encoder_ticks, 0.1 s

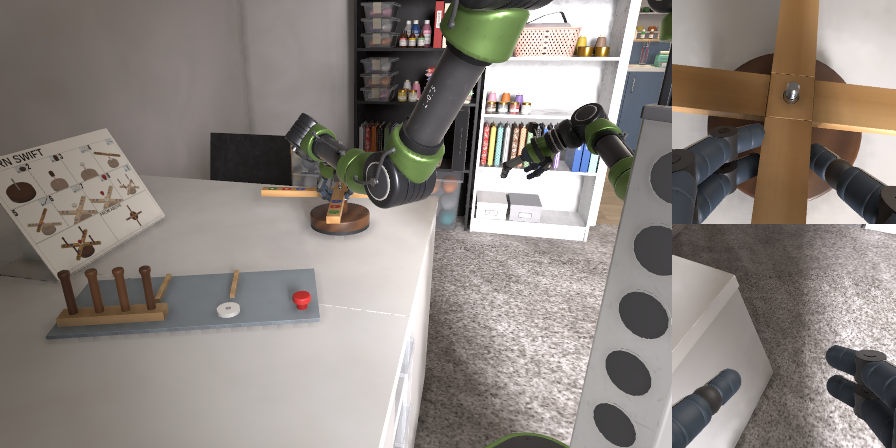R joints 31 -16 126 51 -82 63, 482 -329 146, 68 -18 -71, -26 -97 0, 59, tips 0 -39 145, 12 37 146, -12 37 146. L joints 3 25 75 50 -98 51, 684 127 104, 46 -28 -84, -53 -84 -1, 26, tips 0 23 144, 12 -20 146, -12 -20 146. Torso joints 588. Base. Camera -390 728 511, 81 -45 -37, -49 -87 -1
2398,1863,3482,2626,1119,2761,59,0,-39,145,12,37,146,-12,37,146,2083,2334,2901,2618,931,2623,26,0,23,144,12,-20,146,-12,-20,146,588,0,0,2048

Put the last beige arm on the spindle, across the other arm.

2398,1863,3482,2627,1119,2760,60,0,-39,145,12,38,146,-12,38,146,2085,2334,2895,2618,934,2618,11,0,8,140,12,-6,142,-12,-6,141,588,0,0,2048
